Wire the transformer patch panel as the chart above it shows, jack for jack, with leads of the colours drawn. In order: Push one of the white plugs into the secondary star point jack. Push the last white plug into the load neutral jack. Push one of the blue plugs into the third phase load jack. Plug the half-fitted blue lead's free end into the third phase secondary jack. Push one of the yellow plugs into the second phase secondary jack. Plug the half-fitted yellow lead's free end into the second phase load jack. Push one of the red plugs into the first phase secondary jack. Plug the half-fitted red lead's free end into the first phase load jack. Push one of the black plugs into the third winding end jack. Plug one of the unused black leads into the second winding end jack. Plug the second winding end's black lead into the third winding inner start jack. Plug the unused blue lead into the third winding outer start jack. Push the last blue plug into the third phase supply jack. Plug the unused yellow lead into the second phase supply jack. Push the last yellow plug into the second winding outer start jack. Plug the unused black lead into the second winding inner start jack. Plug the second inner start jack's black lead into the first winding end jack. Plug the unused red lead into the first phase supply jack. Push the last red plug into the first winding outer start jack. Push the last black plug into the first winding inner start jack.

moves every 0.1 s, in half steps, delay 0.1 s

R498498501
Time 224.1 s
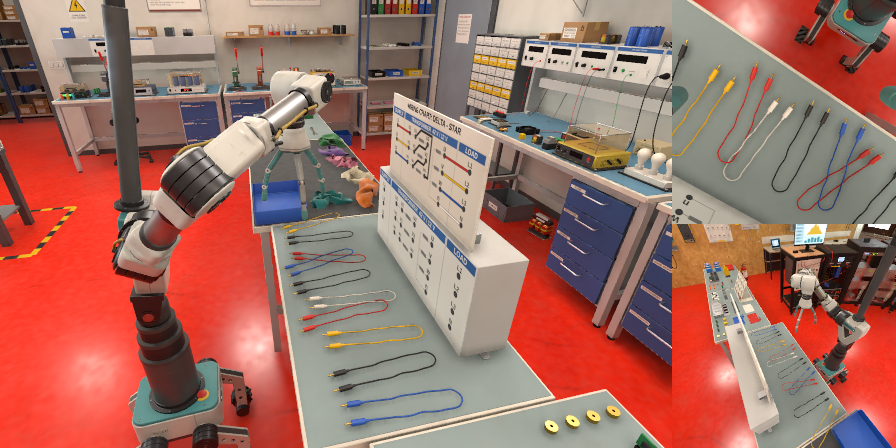C529 R468608487500600500472500596175t500404700i583548700m417548700e433561409

R496494501
R494482500e511504497
R494468500500500498500e514496495
R494452500e515484498
R493440502e510472500
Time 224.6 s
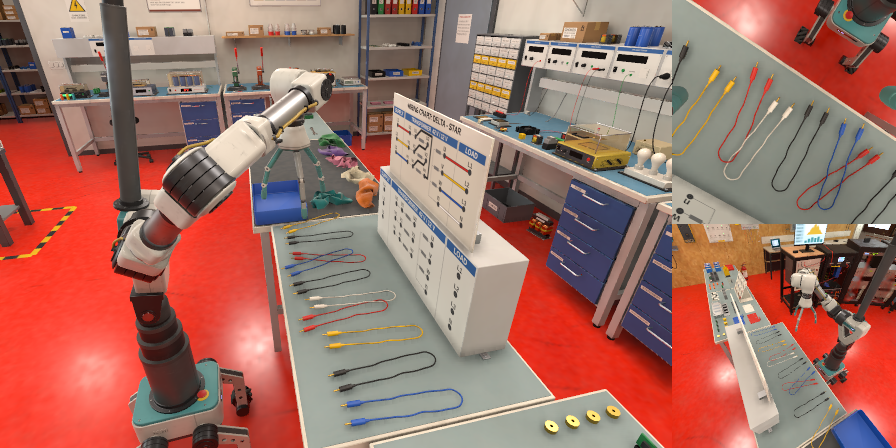C529 R467606487500600500472500596175t500404700i583548700m417548700e433561409

R494428500e509466504
R495430503e507462506
R498434501e505462505
R497444503e503462503
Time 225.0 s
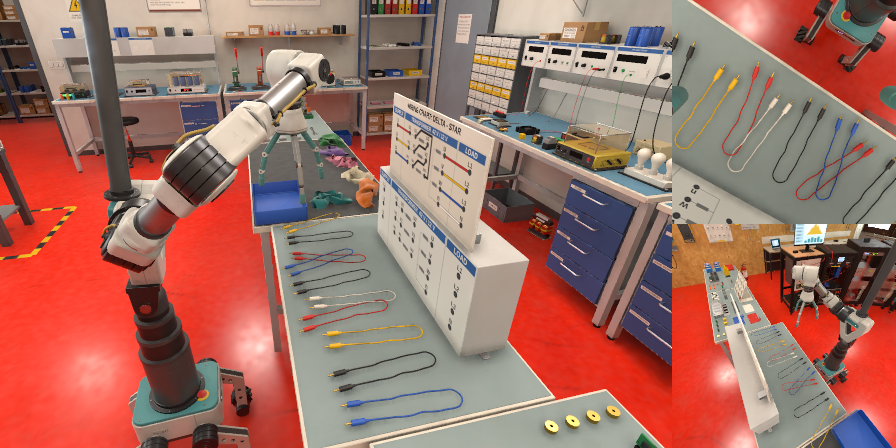C529 R467595487500600501472499596175t500404700i583548700m417548700e435555410

R498446501e503462503
R500446502e503460503
R498444501e503460503
R497446503e502460500
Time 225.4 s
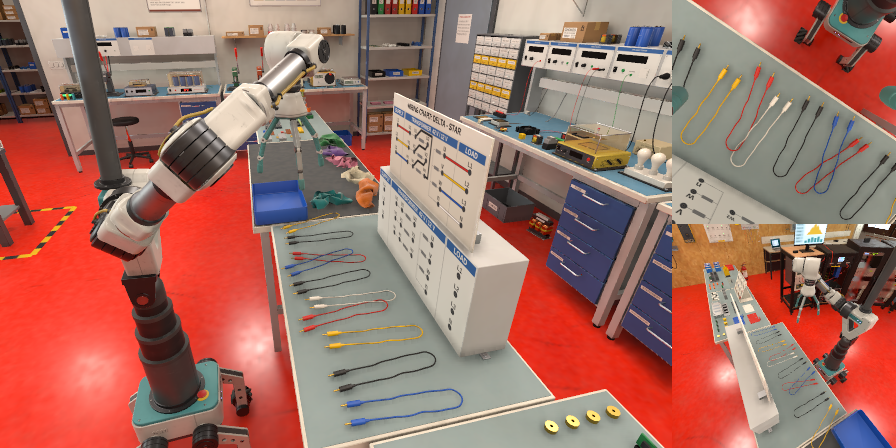C529 R467586486500600501472499596175t500404700i583548700m417548700e435548411

R499448504e504460501
R499446504e504460501
R500444502e506460501
R500444502e506460501
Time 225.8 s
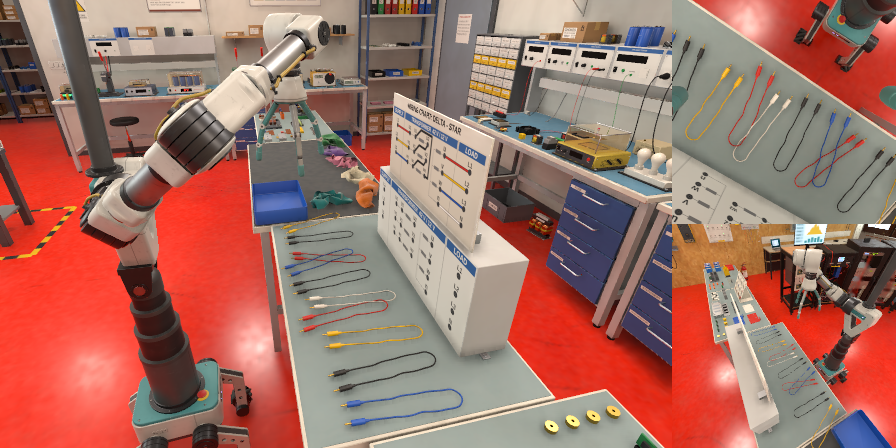C529 R467577487500600501472499596175t500404700i583548700m417548700e435541412

R498444501e508462502
R500446502e510466502
R500454502500500500500e512470501
R500466502e515478500
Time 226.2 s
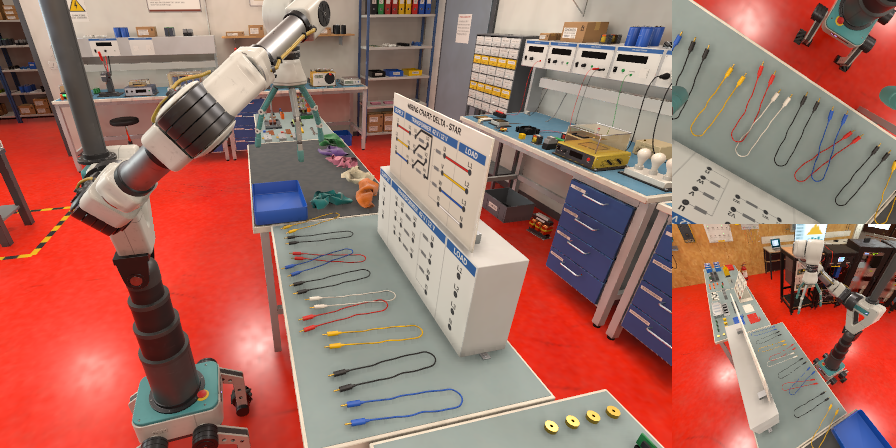C529 R467568487500600501472499596175t500404700i583548700m417548700e436534413

Re515494498
hold
hold
hold
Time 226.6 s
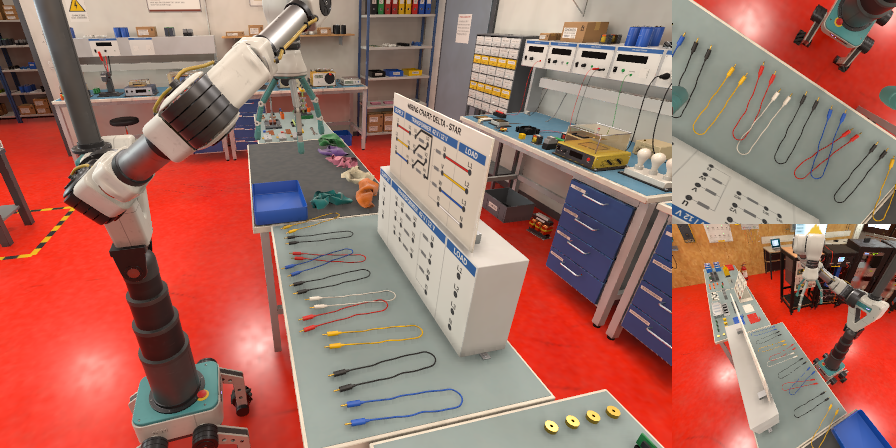C529 R468565487500600500472499596175t500404700i583548700m417548700e438532413

R495496503
hold
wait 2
R494496507502496500500
R489496512503492503500
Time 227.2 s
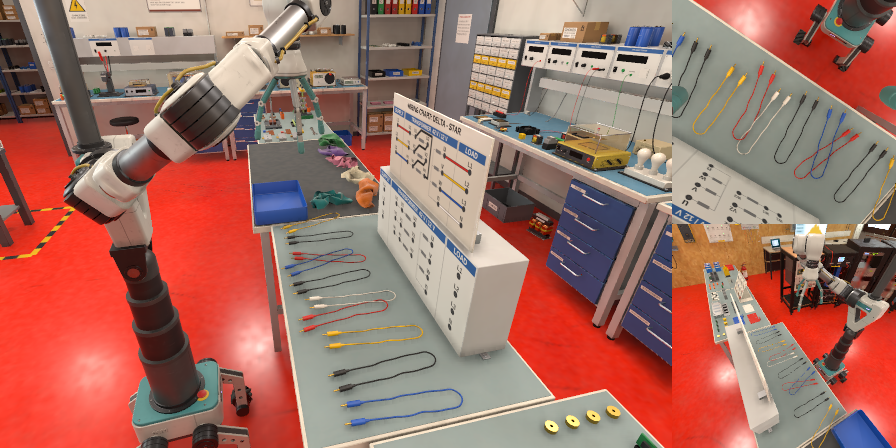C529 R468565487500600501472499596175t500404700i583548700m417548700e438532413

R482496522509486504500e500502494
R473496533514478503500e497502489
R465494543519470505500e495502486
R456492551525462506500e496504484
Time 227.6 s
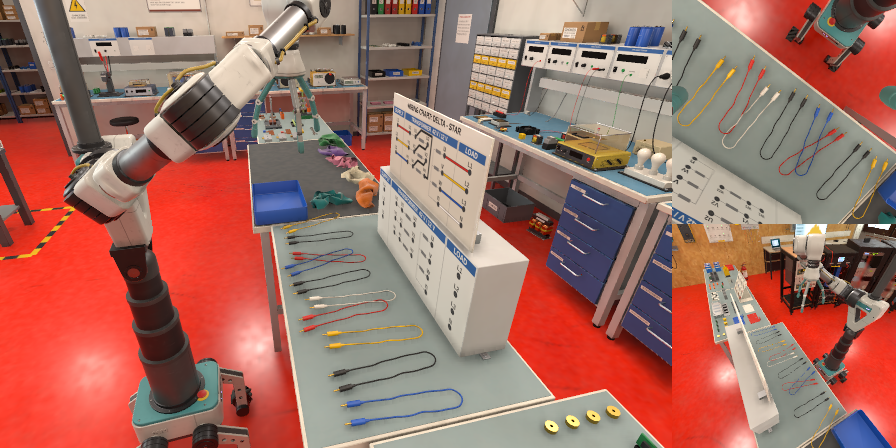C529 R465564491498600506464494593175t500404700i583548700m417548700e438532413

R448488559531456508500e496506483
R438482567537452509500e495506480
R426476574543448509500e493508478
R414466580549444508500e494508476
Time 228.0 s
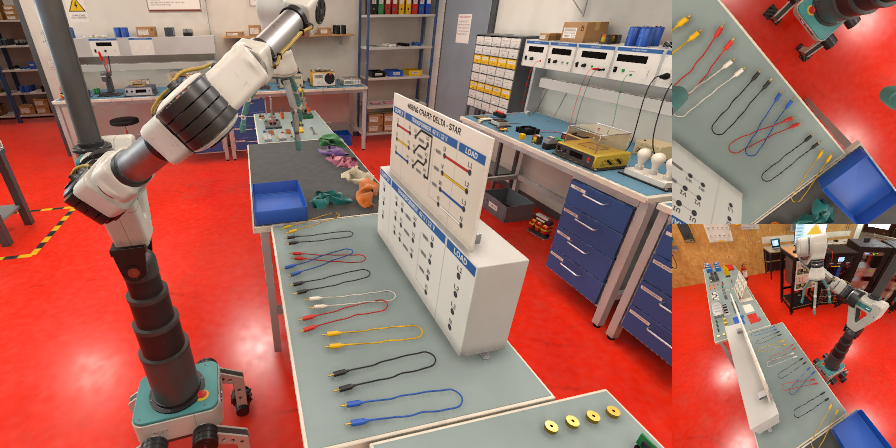C529 R456563501490597522443477579175t500404700i583548700m417548700e438532411

R405454583555442510500e492508473
R399442584564440510500e493510471
R394428585570442509500e491510469
R393412582576446509500e491512469
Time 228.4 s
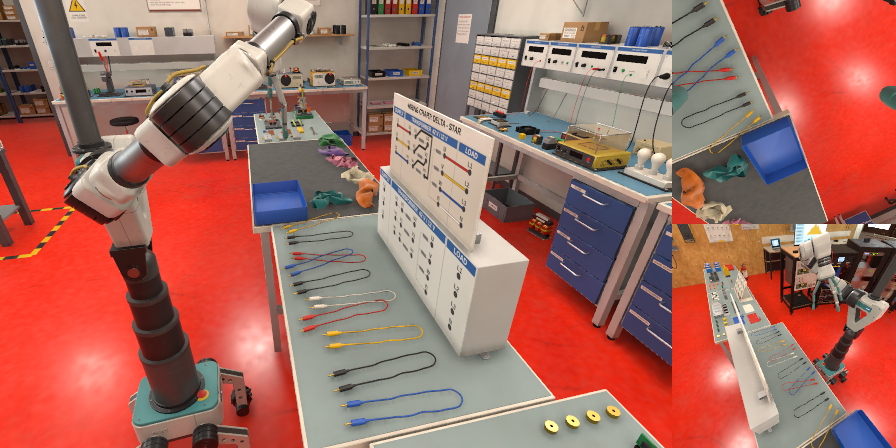C529 R440555516474586545424454545175t500404700i583548700m417548700e436532408

R396396577581452508500e490512467
R403382573584460509500e490514467
R416370566587468507500e490514465
R434364558589478508500e488516464
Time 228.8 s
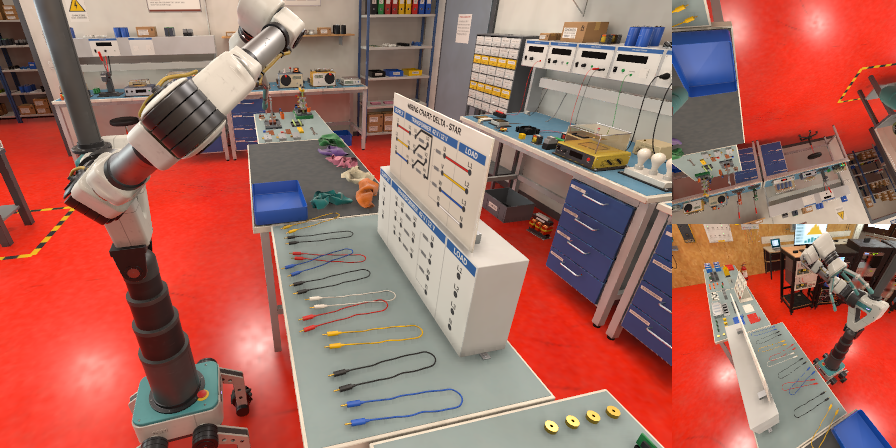C529 R423536530456558568420441499175t500404700i583548700m417548700e434533404

R458360551589492508500e489518462
R487364544584506509500e487518462
R517374539578518509500e487520460
R545396534568532509500e485518461
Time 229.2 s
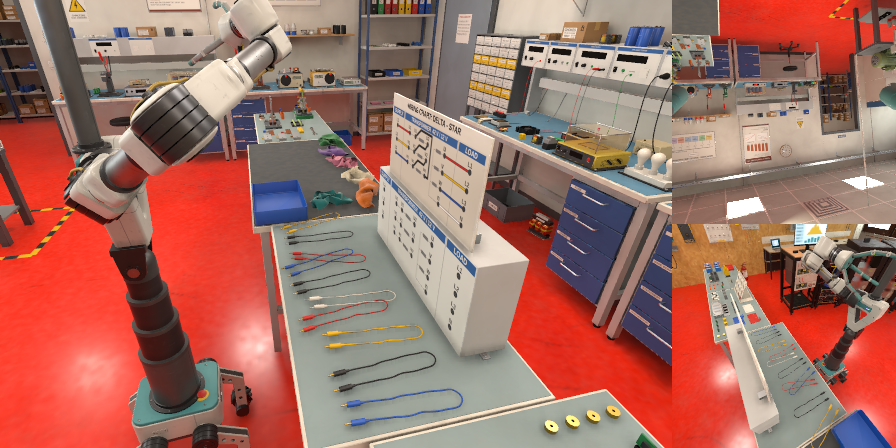C529 R416511540451519585422446467175t500404700i583548700m417548700e432534399

R575426529556544508500e485520459
R599464525542554506500e483520459
R616506521523562506500e483522459
R626552515505566505500e481520460
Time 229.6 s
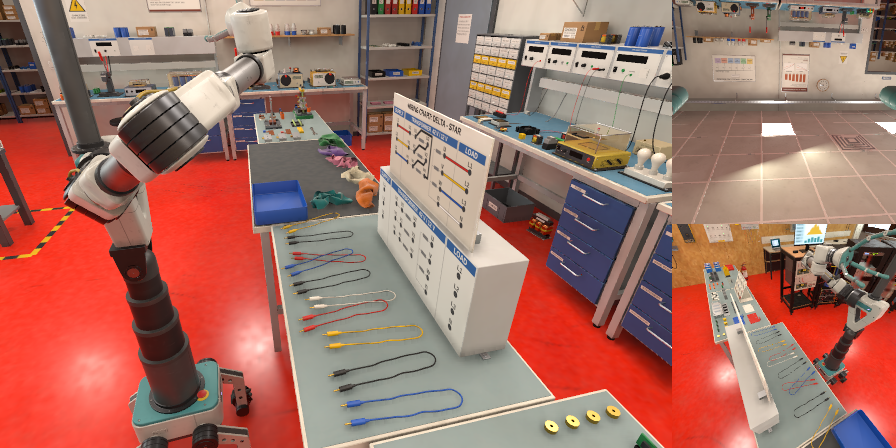C529 R430497545472489595417453470175t500404700i583548700m417548700e430536394

R631586502489568503500e479520460
R632602483474568504500e475516459
R627594455463568507500e467510457
R619564427460566511500e461502457
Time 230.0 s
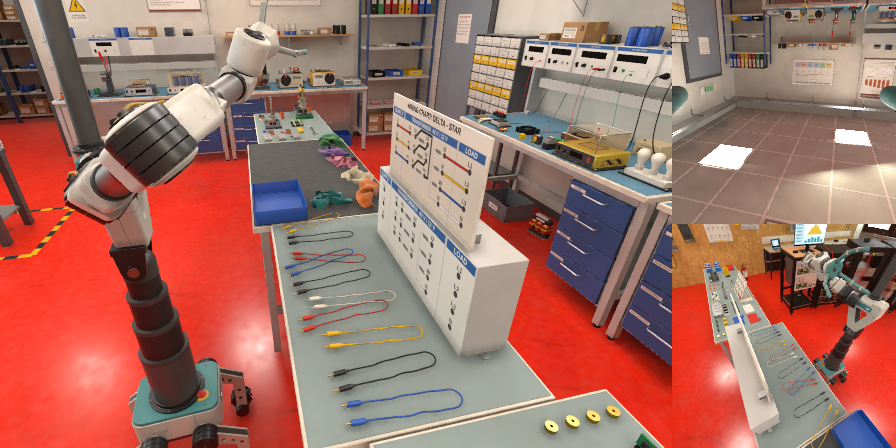C529 R455510545509494599413451504175t500404700i583548700m417548700e427538389

R603536402461560517500e455496458
R580518388462554521500e454494460
R553514387462548530500e460490469
R526516403463540540500e468478488
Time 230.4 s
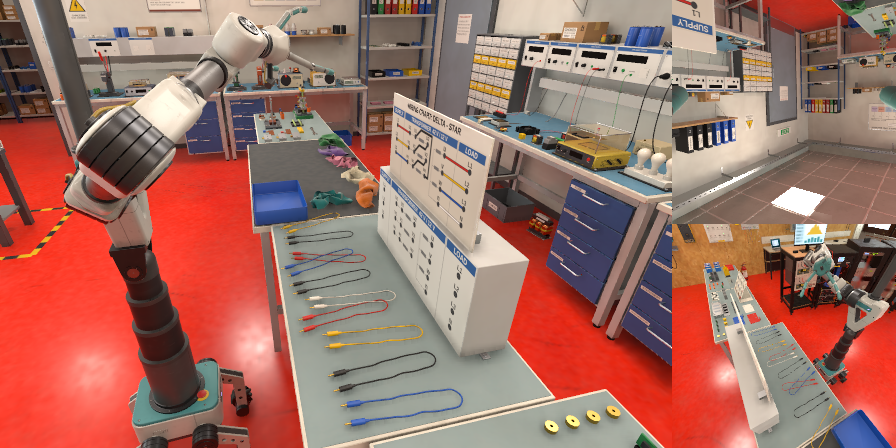C529 R474519528540517590426448542175t500404700i583548700m417548700e421539382

R498520434464536553500e478458513
R475518469467538566500e487436542
R451514500471540575500e495418569
R434512518473544576500e497410586
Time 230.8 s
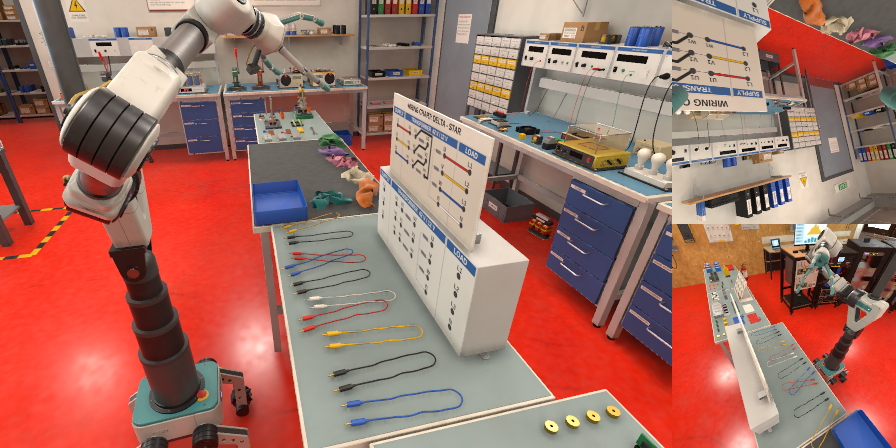C529 R476524516547546575454440566175t500404700i583548700m417548700e417533383

R418510525471546573500e493412593
R404506521471546567500e489416594
R395504517470544561500e485426593
R390500512468540554500e482434588
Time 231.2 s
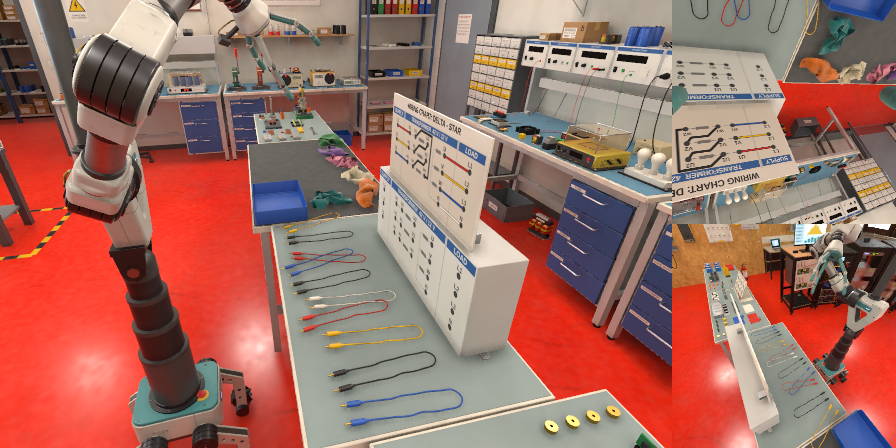C529 R462528518539574555498441581175t500404700i583548700m417548700e416518398

R389500507468538546500e479442585
R392498504468534539500e478448581
R395496501467532533500e475454574
R402494498468530529500e476460570
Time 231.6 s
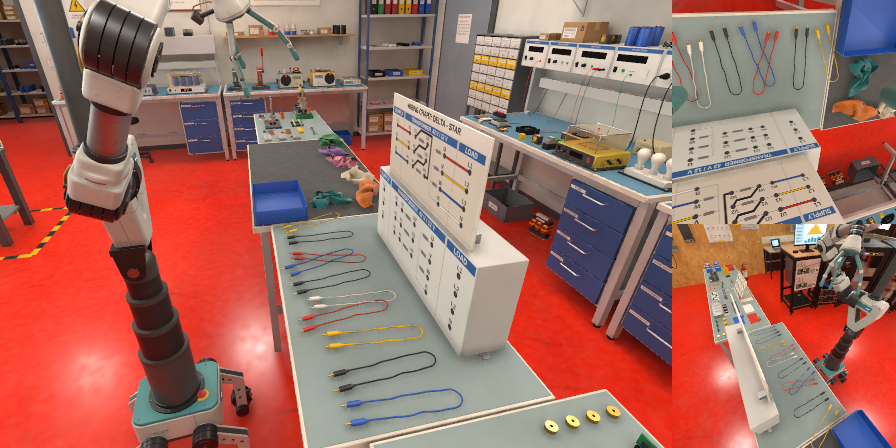C529 R444529518526591533530460587175t500404700i583548700m417548700e413507413

R408492498469526523500e478466565
R419492496472522520500e480472557
R429490497476518515500e482478549
R439490495479516511500e484482539
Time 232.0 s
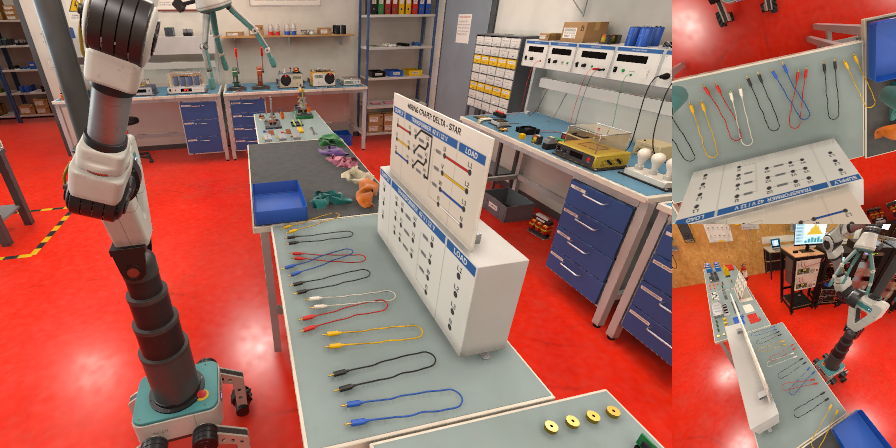C529 R429529516517597514546479586175t500404700i583548700m417548700e409500425

R450492496482512508500e486486532
R460494496486510507500e490490524
R471496499490506506500
R482496500493504502500
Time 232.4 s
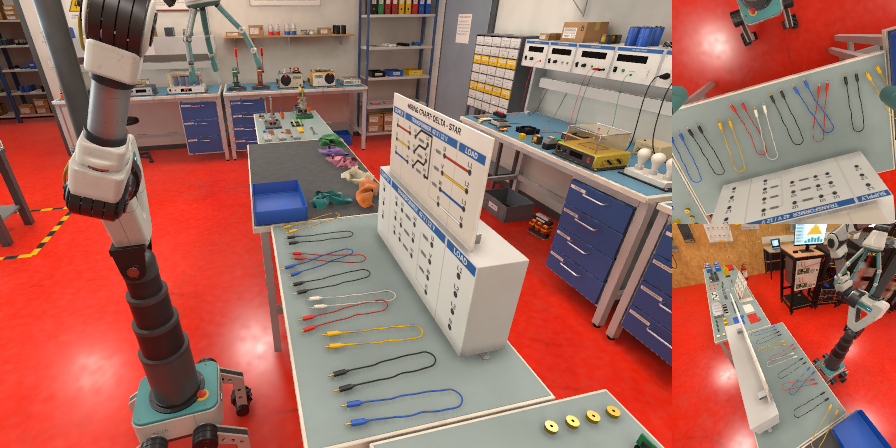C529 R421528514513599503553490584175t500404700i583548700m417548700e406497431

hold
hold
R496498501500500500500
hold
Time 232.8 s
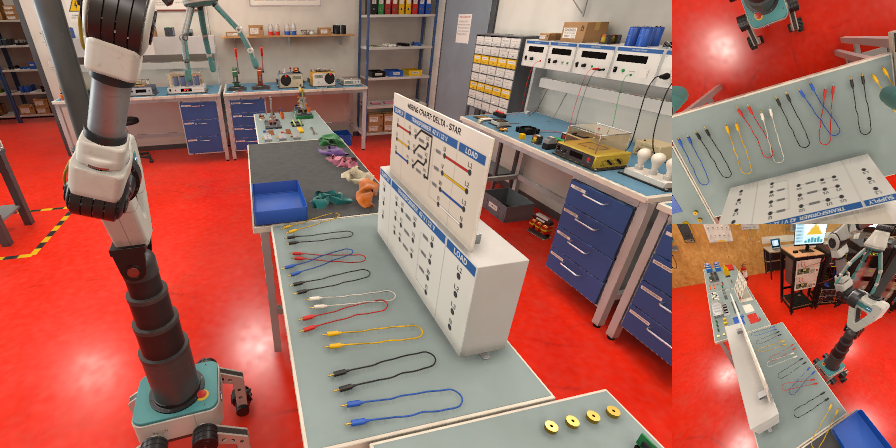C529 R420527514512599501554492584175t500404700i583548700m417548700e405497433

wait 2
R495498503
R493496504
hold
R493496504
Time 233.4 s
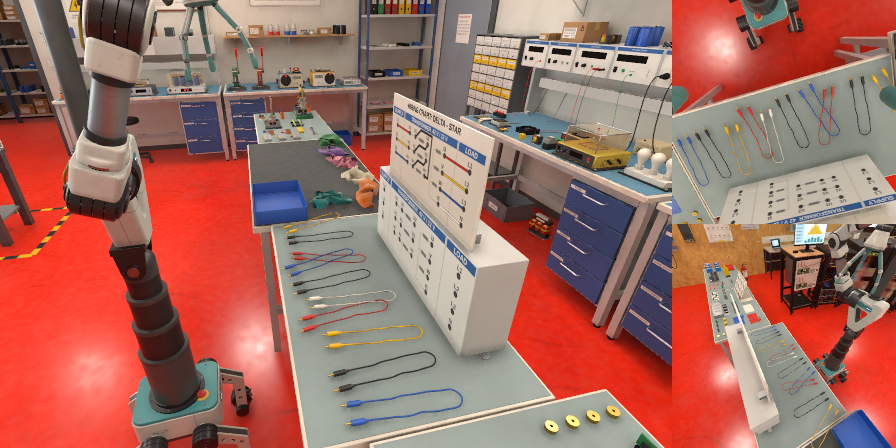C529 R419527514512599501554492584175t500404700i583548700m417548700e405497433

hold
hold
R508520500500504502500t500501500i499500500m501500500
R519542497500508502500t500507500i494497500m506497500
R537570491501512504500t500512500i490494500m510494500
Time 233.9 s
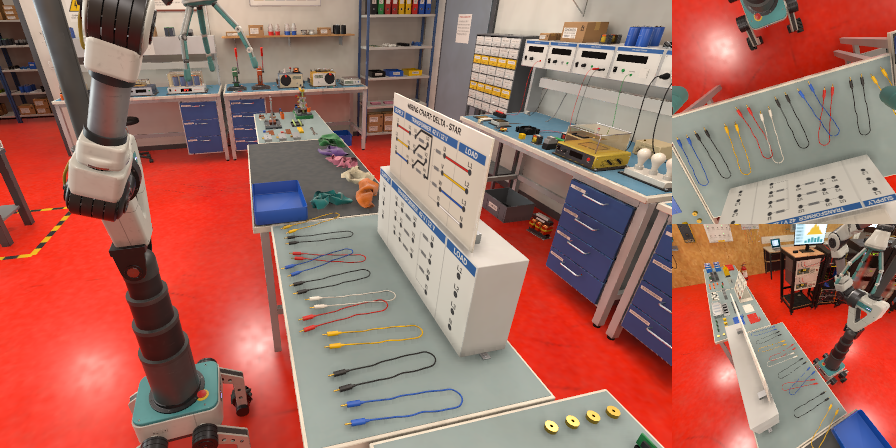C529 R419528514512599501555492583175t500404700i583548700m417548700e405497433

R549588487500514506500t500511500i490494500m510494500e541530459
R555602485500516508500t500511500i491494500m509494500e544536457
R555608485500518508500t500511500i491494500m509494500e545538460
R557610485500518508500t500511500i491495500m509495500e547542460
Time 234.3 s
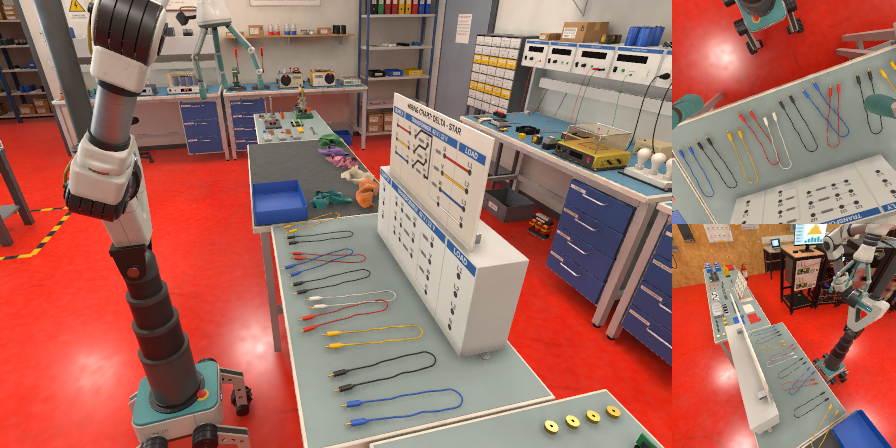C529 R427541512509600500561494579149t500419700i570540700m430540700e411501428

R560612484500518510500t500511500i490495500m510495500e548544463
R560614484500518510500t500511500i490495500m510495500e549544467
R562616484500520510500t500511500i490494500m510494500e549546469
R562618484500520510500t500511500i490494500m510494500e550548473
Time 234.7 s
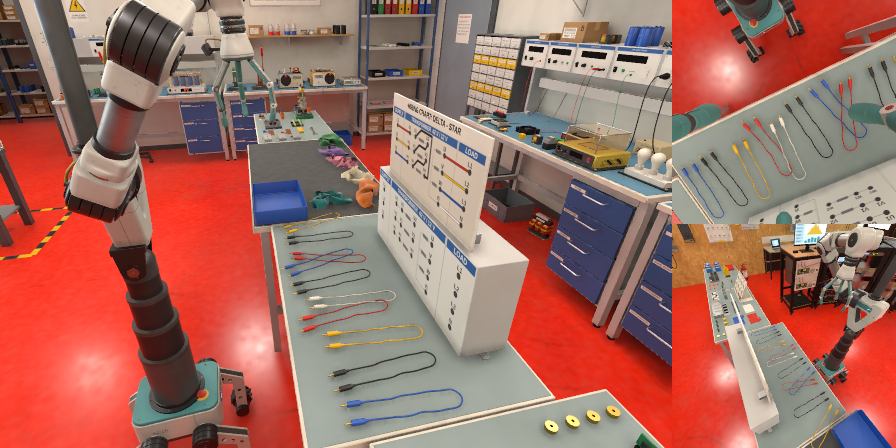C529 R436559509503600500569498572119t500435700i557533700m443533700e419508422

R562618483500520510500t500511500i490494500m510494500e549552477
R562618483497520512500t500511500i490494500m510494500e550554482
R562616483497520512500t500512500i490494500m510494500e549554487
R562616484497518514500t500512500i490494500m510494500e548554491
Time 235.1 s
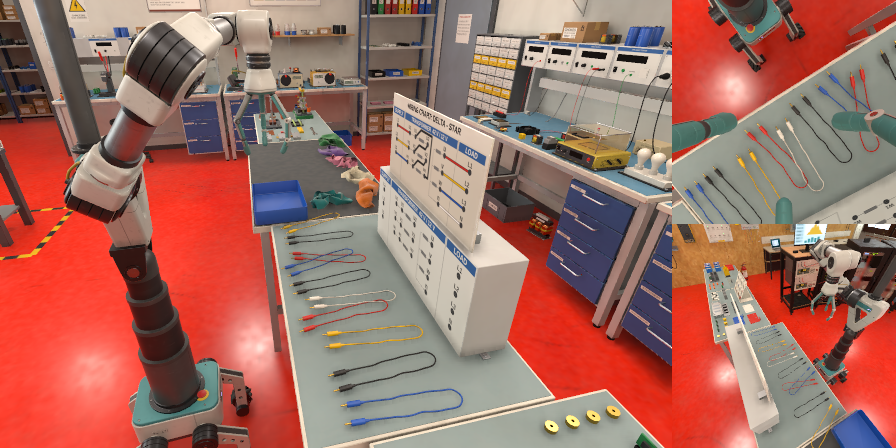C529 R447579506497600499577503564088t500450700i544525700m456525700e427516419

R564616485497518512500t500512500i490494500m510494500e547556493
R562616483497518514500t500512500i489494500m511494500e548558498
R562616484495520513500t500513500i489494500m511494500e547558501
R562614484495520513500t500513500i489494500m511494500e546558507
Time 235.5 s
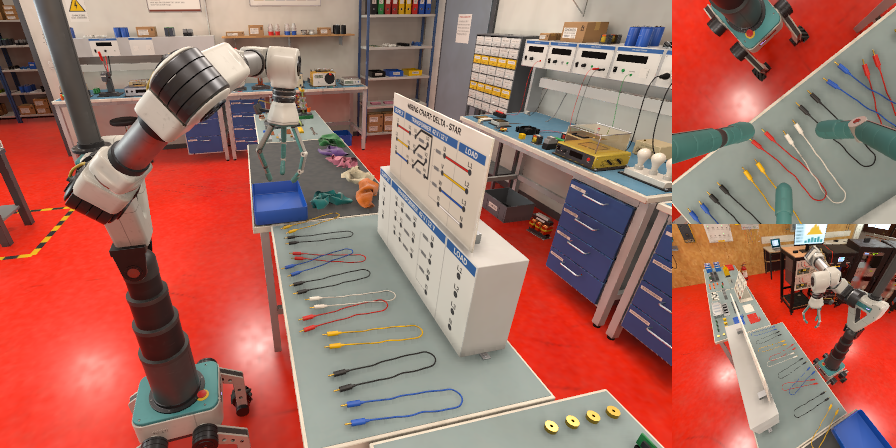C529 R457598503488599498583511555057t500467700i531518700m469518700e435524419

R560612484495518513500t500506500i495497500m505497500e545560511
R560610484495518513500t500504500i495497500m505497500e544560515
R557608485495518513500t500505498i495497498m505497498
R557606485493518513500t500514496i484491495m516491495
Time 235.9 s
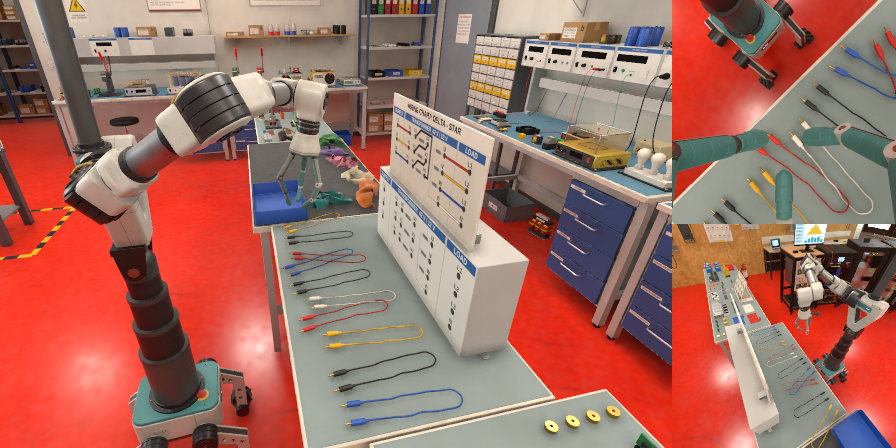C529 R467617500480598496587520546034t500478700i521512700m479512700e442534421

R555604485493516513500t500499500i499499500m501499500
R553600486493516513500i504502502m496502502e538566530
R551596486493514513500e535564533
R550592488493514513500e530562536
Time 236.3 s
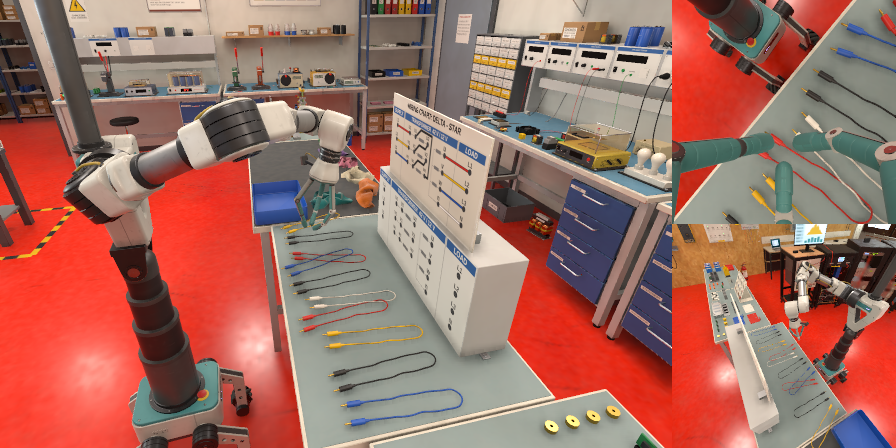C529 R476634497471596495589529536023t500481699i515509699m485509699e449544426

R549590487493514513500e531568541
R547588487493514513500e529570542
R546584489493514513500e526572546
R544582488493512511500
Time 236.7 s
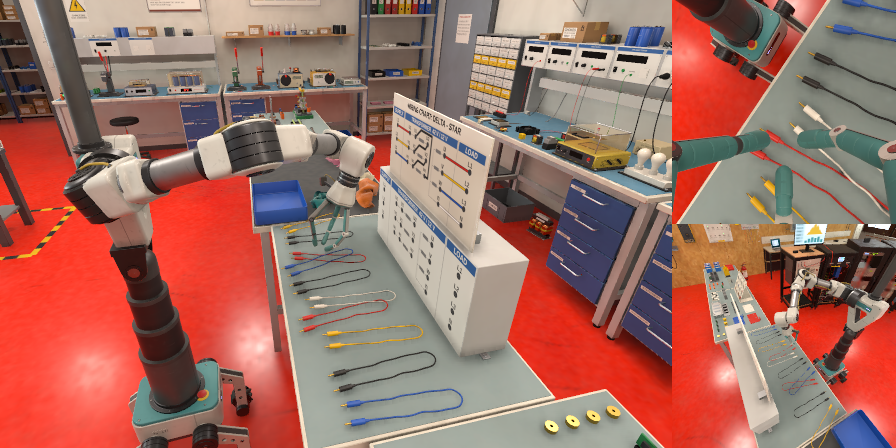C529 R484649495463593494589537528028t500480699i517510699m483510699e454554432

R542578490493512511500
R538574489493510511500
R537570491493510511500
R533564492493510511500
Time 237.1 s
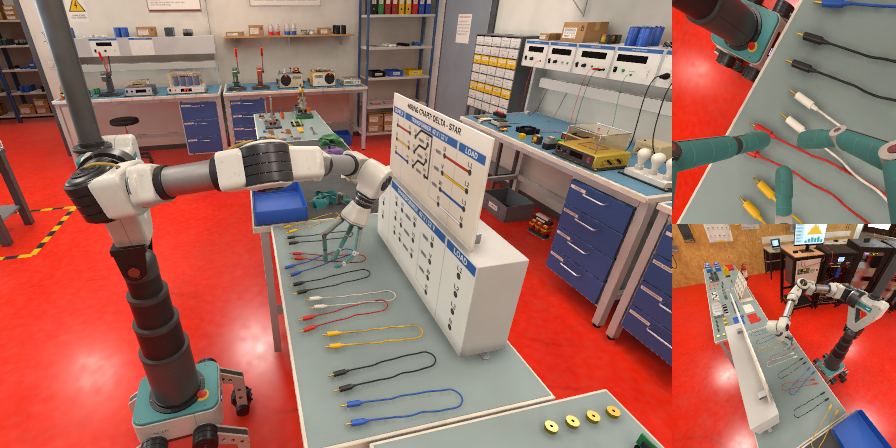C529 R491663493456590493587544520028t500480699i517510699m483510699e458566440

R529556493494508509500
R517536496
hold
hold
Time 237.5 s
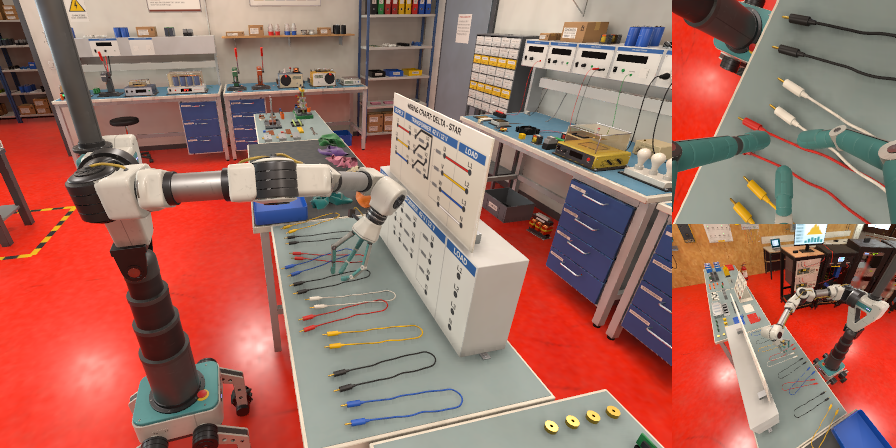C529 R497672492450587493585550514028t500480699i517510699m483510699e459578449

hold
hold
hold
hold
hold
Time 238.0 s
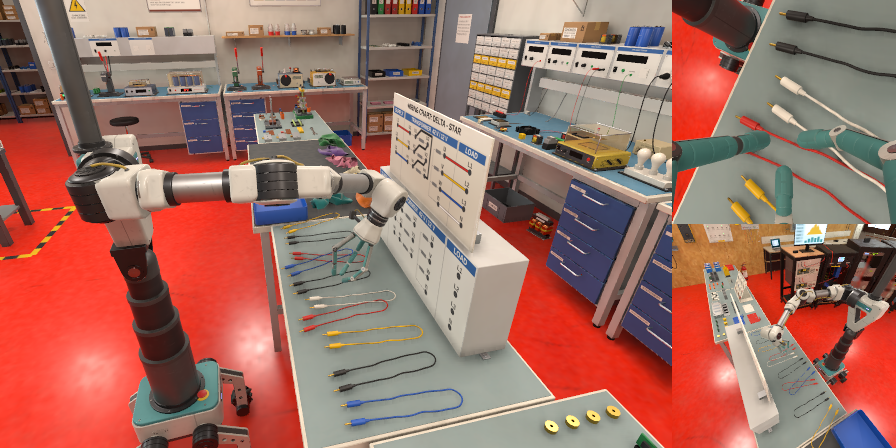C529 R497673491451587492586550514028t500480699i517510699m483510699e459579450

R498496500
hold
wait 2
R480518499499500506500e499514512
R462542495497500512500
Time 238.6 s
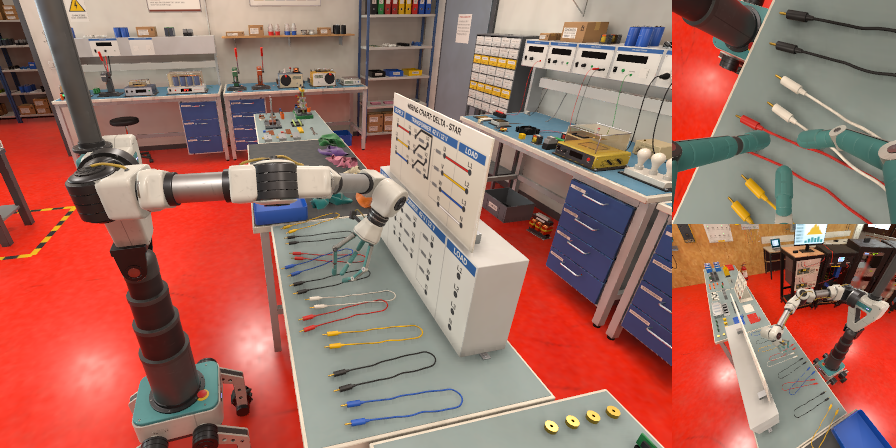C529 R497673491451587492585550514028t500480699i517510699m483510699e459579450

R446564493496500516500
R440574491496500517500
R442576494498500516500
R446576493499500514500
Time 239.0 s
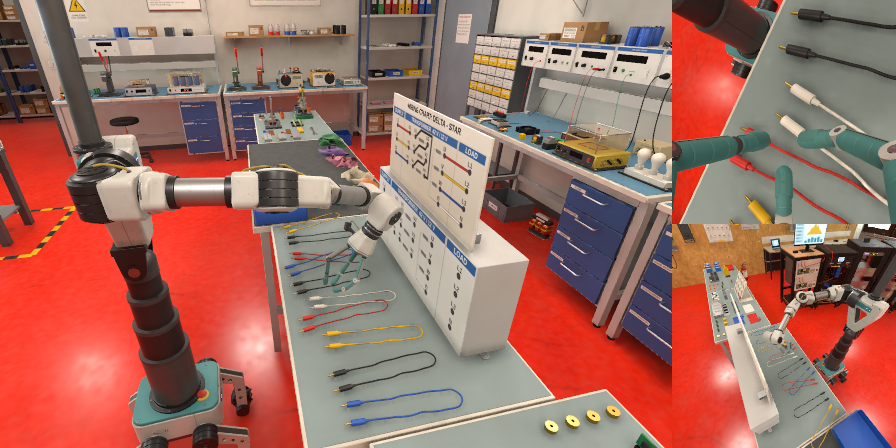C529 R489683490443582491581557513028t500480699i517510699m483510699e459584451

R456568495
R466562496e498540510
R478550499
R484542500
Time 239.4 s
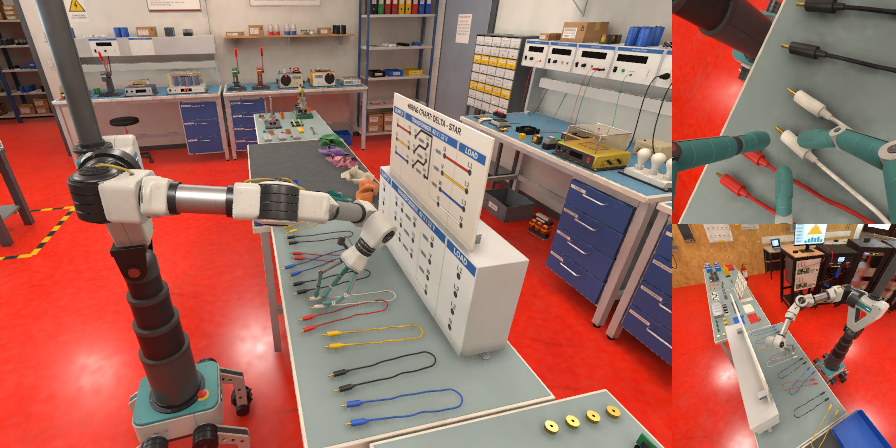C529 R482694489439579490578562513028t500480699i517510699m483510699e459592450

R492534500
R494528500500500500500
hold
hold
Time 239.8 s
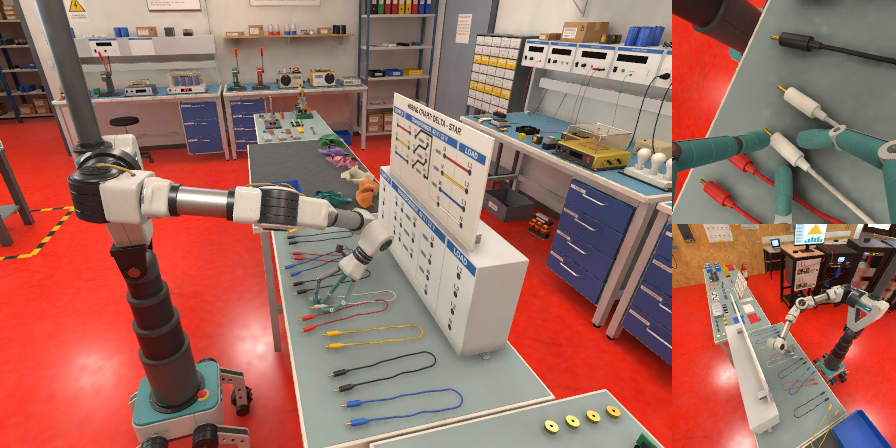C529 R481700489439579490578562513026t500480699i517508699m483508699e458596452

hold
Ri501503501m500503501
Ri501504501m500504501
Rm500505501
Ri474487490m526488490
Ri474487489m526487489
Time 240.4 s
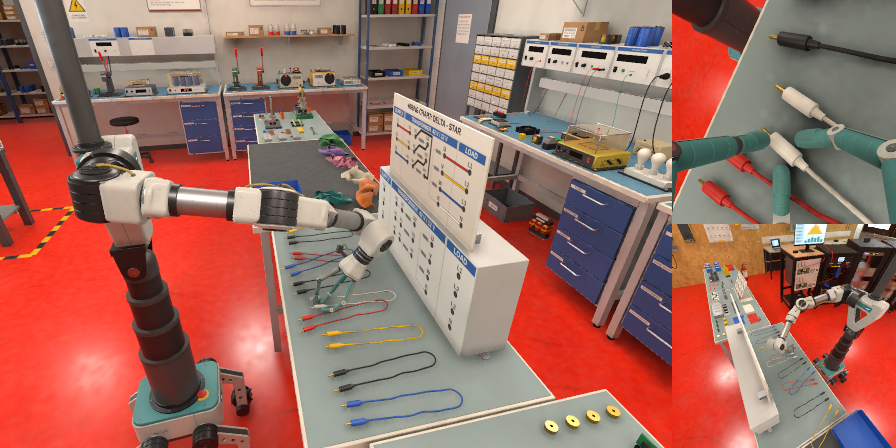C529 R481700489439579490578562513026t500480699i517508699m483508699e458596452

R496500501m520489491
Ri482499493m519498493
Ri483501494m518500494
Rt500499501
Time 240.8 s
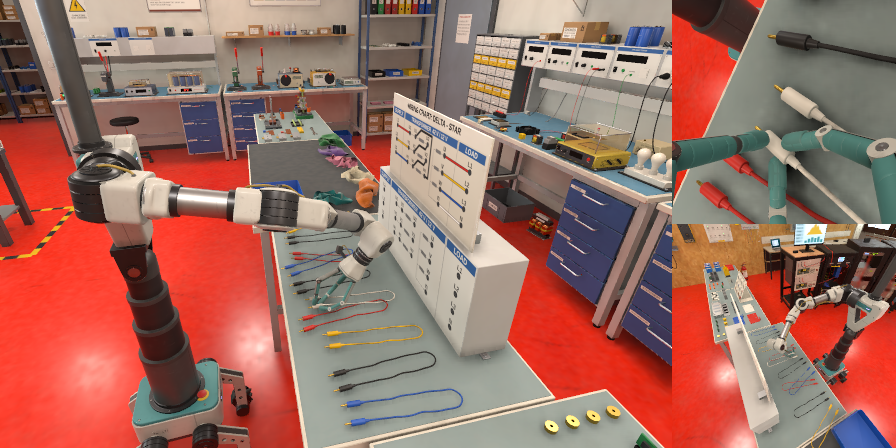C529 R481701489439579490578562513015t500479699i510499696m489500696e458597452

Rt500501500
Rt500501500i482499494
hold
hold
Ri474490487m526490487
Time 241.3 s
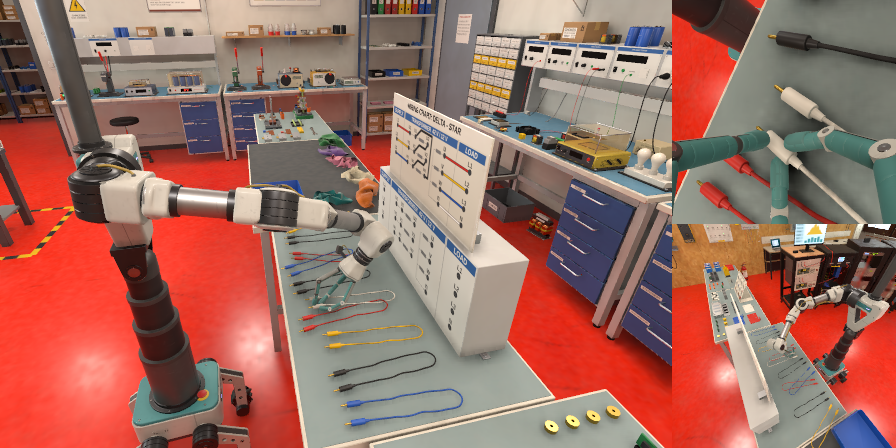C529 R481701489439579490578562513015t500479700i510501696m490501696e458597452

Rm526489487
Rm526491488
Ri475496490m525495490
Ri475497490
